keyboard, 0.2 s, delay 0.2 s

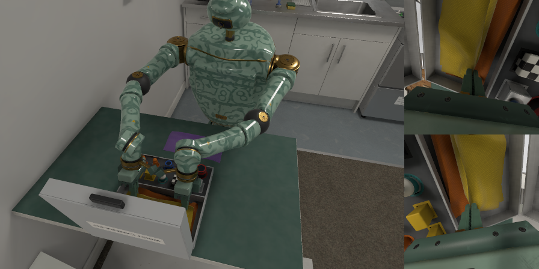R -225 757 499, -5 97 -25, -21 -26 -94, 2. L -46 758 454, -6 96 -26, 22 26 94, 2. Base. Camera 798, 1 69 73, 100 -1 0

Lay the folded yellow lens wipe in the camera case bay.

R> x2 L> x2
